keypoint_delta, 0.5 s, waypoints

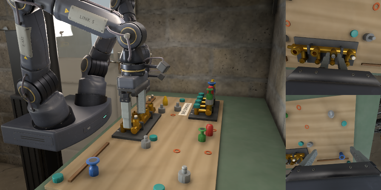R -28 251 669, 0 100 0, -32 0 -95, 110. L -16 345 990, 0 100 0, -32 0 -95, 24. Base. Camera 447, -1 27 96, 100 3 0

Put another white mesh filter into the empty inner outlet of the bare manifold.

R500500500 L505465546497500491503500510 B500500500
